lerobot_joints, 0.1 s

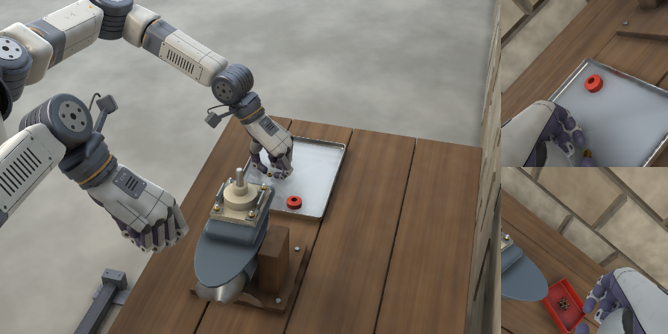R joints 122 39 -96 125 -99 88 -89, 463 -105 288, 0 0 -100, 100 -9 0, 5, tips 17 33 107, 18 61 108, 6 44 74, -10 40 66, -21 39 59. L joints 62 78 -82 96 85 -34 -5, 533 421 2, 0 0 -100, -93 37 0, 7, tips 18 -31 106, 18 -63 108, 6 -44 74, -10 -40 66, -21 -39 59. Torso joints 602. Base. Camera 767 -799 1012, -18 76 -62, 98 20 -3
{"right_j1.pos": 121.9, "right_j2.pos": 39.5, "right_j3.pos": -96.2, "right_j4.pos": 125.2, "right_j5.pos": -99.0, "right_j6.pos": 87.9, "right_j7.pos": -89.5, "right_grip.pos": 5, "right_thumb_x.pos": 17.3, "right_thumb_y.pos": 32.7, "right_thumb_z.pos": 106.5, "right_index_x.pos": 18.1, "right_index_y.pos": 61.3, "right_index_z.pos": 108.1, "right_middle_x.pos": 6.5, "right_middle_y.pos": 43.7, "right_middle_z.pos": 74.0, "right_ring_x.pos": -9.8, "right_ring_y.pos": 40.0, "right_ring_z.pos": 65.6, "right_little_x.pos": -21.0, "right_little_y.pos": 38.7, "right_little_z.pos": 59.4, "left_j1.pos": 62.2, "left_j2.pos": 78.2, "left_j3.pos": -82.5, "left_j4.pos": 96.2, "left_j5.pos": 85.4, "left_j6.pos": -34.2, "left_j7.pos": -4.8, "left_grip.pos": 7, "left_thumb_x.pos": 17.6, "left_thumb_y.pos": -31.1, "left_thumb_z.pos": 106.3, "left_index_x.pos": 17.8, "left_index_y.pos": -62.8, "left_index_z.pos": 108.0, "left_middle_x.pos": 6.4, "left_middle_y.pos": -43.7, "left_middle_z.pos": 73.9, "left_ring_x.pos": -10.0, "left_ring_y.pos": -40.0, "left_ring_z.pos": 66.1, "left_little_x.pos": -21.2, "left_little_y.pos": -39.0, "left_little_z.pos": 59.2, "t1.pos": 602.0, "forward.pos": 0.0, "left.pos": 0.0, "turn_left.pos": 0.0}

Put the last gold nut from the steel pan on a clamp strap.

{"right_j1.pos": 121.9, "right_j2.pos": 39.4, "right_j3.pos": -96.2, "right_j4.pos": 125.0, "right_j5.pos": -98.9, "right_j6.pos": 87.9, "right_j7.pos": -89.6, "right_grip.pos": 5, "right_thumb_x.pos": 17.2, "right_thumb_y.pos": 32.7, "right_thumb_z.pos": 106.6, "right_index_x.pos": 17.8, "right_index_y.pos": 61.2, "right_index_z.pos": 107.7, "right_middle_x.pos": 6.5, "right_middle_y.pos": 43.8, "right_middle_z.pos": 73.3, "right_ring_x.pos": -9.8, "right_ring_y.pos": 40.1, "right_ring_z.pos": 65.7, "right_little_x.pos": -20.8, "right_little_y.pos": 38.7, "right_little_z.pos": 59.3, "left_j1.pos": 62.3, "left_j2.pos": 78.2, "left_j3.pos": -82.5, "left_j4.pos": 96.2, "left_j5.pos": 85.3, "left_j6.pos": -34.2, "left_j7.pos": -4.8, "left_grip.pos": 6, "left_thumb_x.pos": 17.6, "left_thumb_y.pos": -33.5, "left_thumb_z.pos": 106.3, "left_index_x.pos": 18.3, "left_index_y.pos": -60.3, "left_index_z.pos": 108.0, "left_middle_x.pos": 6.4, "left_middle_y.pos": -43.7, "left_middle_z.pos": 74.0, "left_ring_x.pos": -10.1, "left_ring_y.pos": -39.9, "left_ring_z.pos": 66.1, "left_little_x.pos": -20.8, "left_little_y.pos": -39.0, "left_little_z.pos": 59.2, "t1.pos": 602.0, "forward.pos": 0.0, "left.pos": 0.0, "turn_left.pos": 0.0}
